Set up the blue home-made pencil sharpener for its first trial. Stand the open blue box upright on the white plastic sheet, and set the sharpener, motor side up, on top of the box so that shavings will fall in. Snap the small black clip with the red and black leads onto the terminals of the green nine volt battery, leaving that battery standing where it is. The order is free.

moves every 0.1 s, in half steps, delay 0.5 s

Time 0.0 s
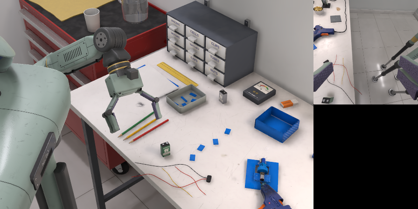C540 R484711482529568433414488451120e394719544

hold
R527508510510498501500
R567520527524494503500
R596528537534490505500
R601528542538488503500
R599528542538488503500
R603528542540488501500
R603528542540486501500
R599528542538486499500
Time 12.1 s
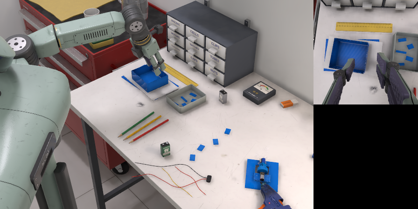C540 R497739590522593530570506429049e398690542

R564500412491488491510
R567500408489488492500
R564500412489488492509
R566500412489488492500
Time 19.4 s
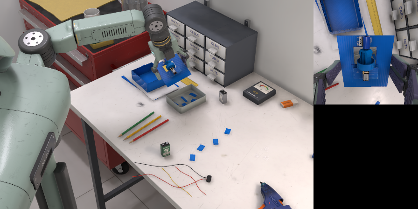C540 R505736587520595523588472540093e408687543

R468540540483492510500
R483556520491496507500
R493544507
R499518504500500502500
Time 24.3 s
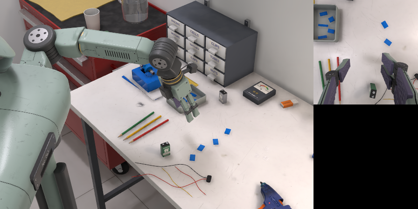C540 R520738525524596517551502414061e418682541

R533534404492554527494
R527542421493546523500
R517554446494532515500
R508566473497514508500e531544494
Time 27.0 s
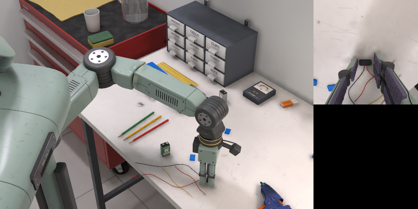C540 R533764484500600500473500404026e456697531

R500470500
R500440500
R497430504500502500500
R493436507500506500500
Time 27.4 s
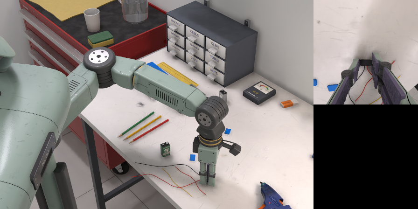C540 R533765484500600500473500404025e456697531

R479450519500514502500
R466464530500524502500
R452478544500536500500
R442492553500542500500
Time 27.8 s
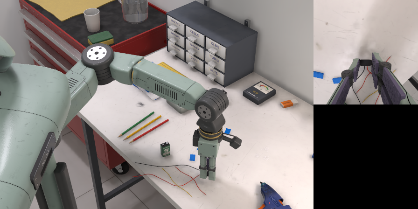C540 R533754484500600500472500404025e455692531

R438498558500546502500
R435498560500548502500
R435498560500548502500
R436498558500548502500
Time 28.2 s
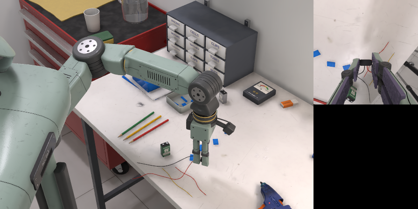C540 R526746491500600500456500410025e447689534

R438498556500548502500
R440498554500546500500
R461500535500528500500
R486500512502510502500
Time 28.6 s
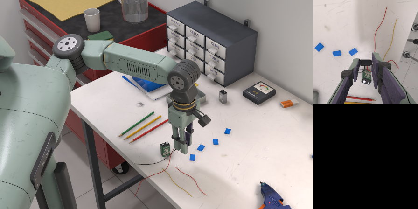C540 R512745503501600500428500431025e430691541

R500500500
hold
hold
hold
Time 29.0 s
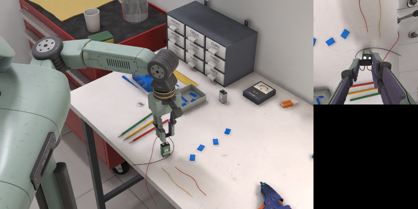C540 R501745513501600499411500455025e416695544

hold
hold
hold
hold
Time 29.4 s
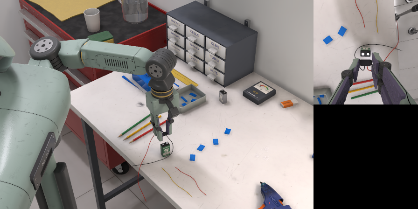C540 R501745513500600500410500456025e416694544

hold
hold
hold
hold
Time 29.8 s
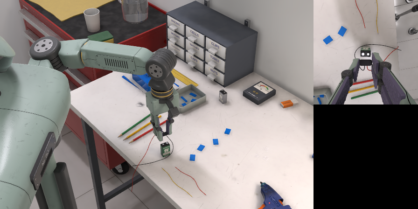C540 R501745513500600500410500456025e416694544

hold
hold
hold
hold
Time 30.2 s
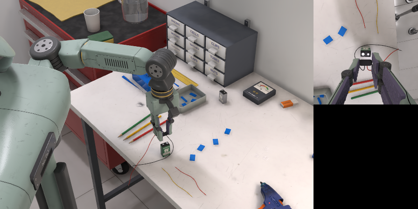C540 R501745513500600500410500456025e416694544

hold
hold
hold
hold
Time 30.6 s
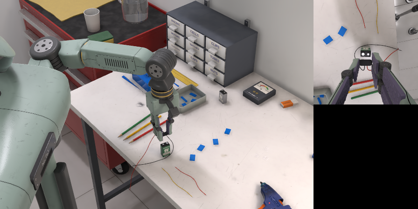C540 R501745513500600500410500456025e416694544

hold
hold
hold
hold
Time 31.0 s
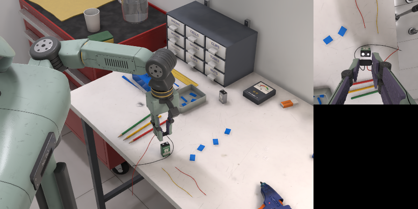C540 R501745513500600500410500456025e416694544

hold
hold
hold
hold
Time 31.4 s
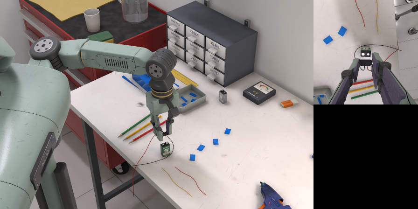C540 R501745513500600500410500456025e416694544

hold
R503518496
R505534491
R505534493
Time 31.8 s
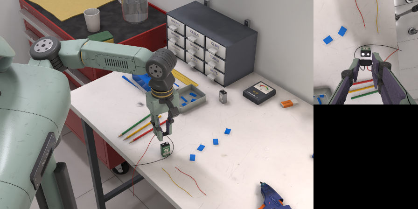C540 R501745513500600500410500456025e416694544

R503526496500500498500
R500518498
R498514500
R500512500
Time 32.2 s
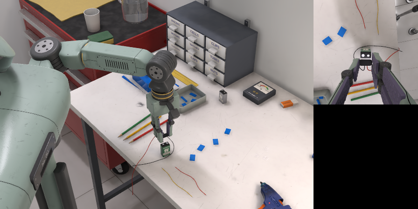C540 R501749513500600500410500456025e417696544

R500514500
R500516500
hold
hold
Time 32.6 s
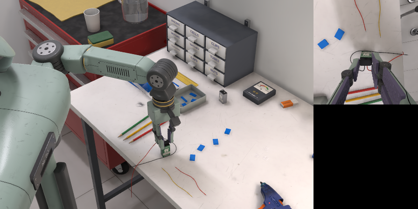C540 R502752512501600500410501456025e417698544

R500510500
R500504500
R500500500
R500494500
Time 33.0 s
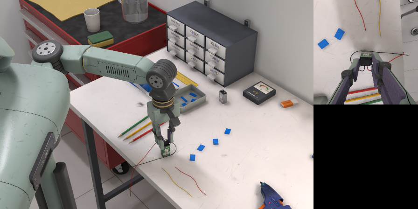C540 R502752512501600501410501456025e417698544

Re502504500
hold
hold
hold
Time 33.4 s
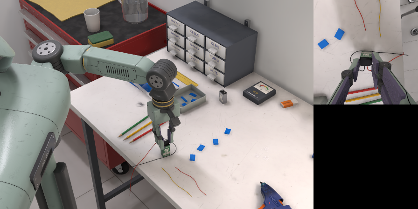C540 R502752512501600500410501456025e417698544

hold
hold
hold
hold
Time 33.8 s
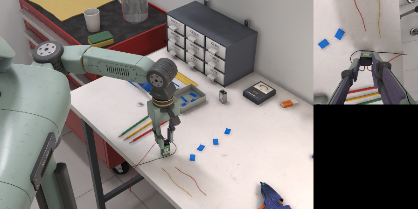C540 R502752512500600500410500456025e417698544

hold
hold
R498504502
R497506504500500500515
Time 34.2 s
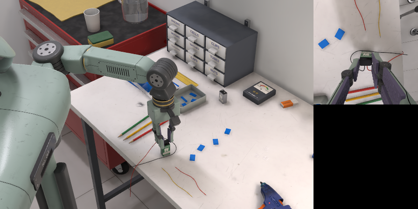C540 R502752512500600500410500456025e417698544

hold
hold
hold
hold
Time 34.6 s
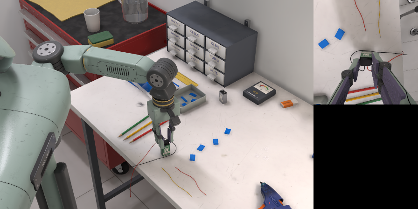C540 R501752512500600500410500456025e417698544

hold
R500498500
R500478500
R498456500
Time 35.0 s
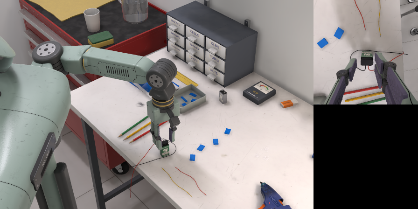C540 R501752512500600500410500456040e417699544

R493444495503500494500
R485438490506500489500
R474432482510500483500
R467430477515500478500
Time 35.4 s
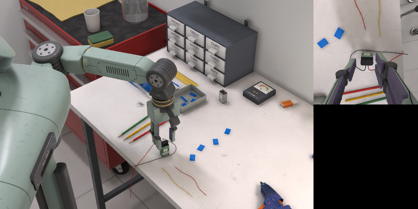C540 R501751512500600500410500456040e417698544

R463426475515500476500
R467432477513500478500
R480460487508500487500
R493488495
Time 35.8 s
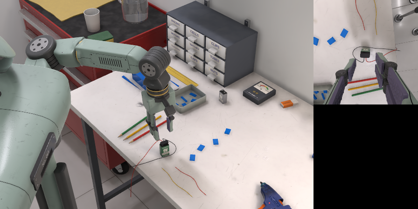C540 R498738510508600505411509456040e411691543

hold
hold
hold
hold
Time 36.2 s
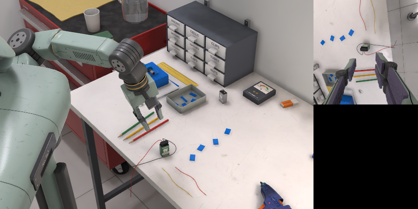C540 R491724506524596515414528458040e401685541

hold
hold
R500500500500500498500
hold
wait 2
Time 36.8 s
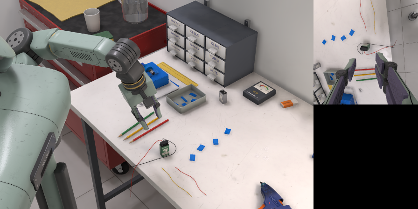C540 R491724506523596514414527458040e401685541

hold
hold
hold
hold
hold
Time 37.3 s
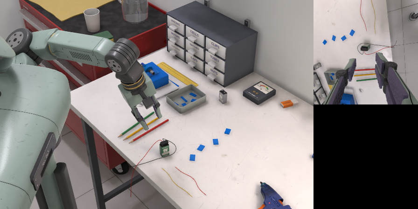C540 R491724506524596515414528458040e401685541

hold
hold
hold
hold
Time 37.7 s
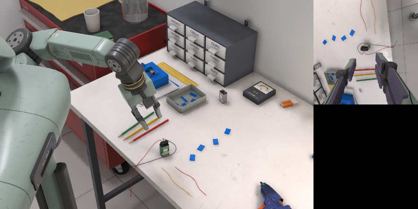C540 R491724506524596515414528458040e401685541

done
